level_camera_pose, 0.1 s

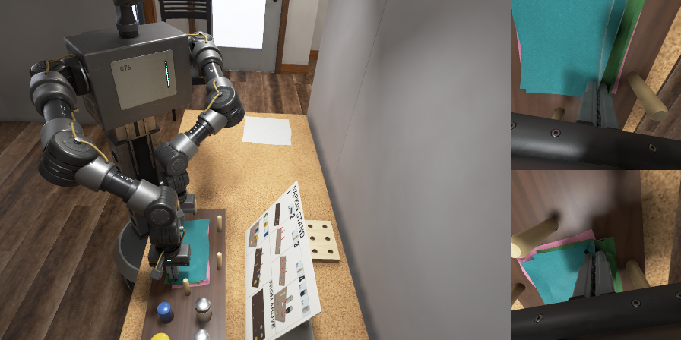R -193 881 528, 0 100 0, -100 0 -7, 2. L -208 881 729, 0 100 0, -100 0 -7, 2. Base. Camera 934, 4 65 76, 100 -6 0
R452720382500600500400500493002 L448720432500600500400500493002 B500500500

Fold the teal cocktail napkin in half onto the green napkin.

R451721382500600500400500493005 L447720432500600500400500493000
